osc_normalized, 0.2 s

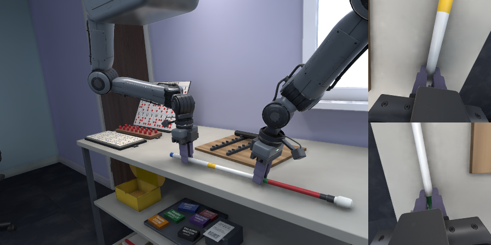R 187 -228 20, 0 28 -96, 100 0 0, 14. L 188 72 20, 0 1 -100, -100 0 0, 16. Base. Camera -459 -585 358, 69 70 -21, 70 -71 -8

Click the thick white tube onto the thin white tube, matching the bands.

[-0.001, -0.006, 0.000, 0.004, -0.001, -0.001, 0.28, 0.000, 0.000, 0.000, 0.000, 0.000, 0.000, 1.00, 0.000, 0.000, 0.000]
